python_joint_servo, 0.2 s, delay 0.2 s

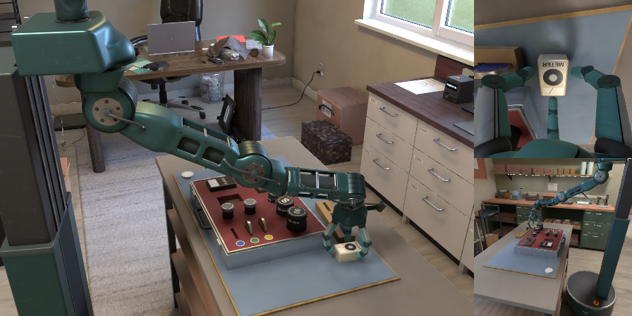R joints 1 55 25 40 -67 102, 658 55 45, 0 0 -100, -42 -91 0, 68, tips 0 -43 152, 37 21 153, -37 21 153. Torso joints 693. Base. Camera 220 -1000 885, 11 89 -45, 99 -13 -1
arm.servo_j([0.018, 0.955, 0.428, 0.696, -1.164, 1.776])
arm.gripper.move(0.068)
arm.move_thumb(0.000, -0.043, 0.152)
arm.move_index(0.037, 0.021, 0.153)
arm.move_middle(-0.037, 0.021, 0.153)
torso.move(0.693)
base.move(0.000, 0.000, 0.000)

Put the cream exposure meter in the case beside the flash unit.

arm.servo_j([0.018, 0.955, 0.426, 0.698, -1.161, 1.774])
arm.gripper.move(0.055)
arm.move_thumb(0.000, -0.032, 0.152)
arm.move_index(0.032, 0.018, 0.152)
arm.move_middle(-0.032, 0.018, 0.152)
base.move(0.000, 0.000, 0.001)
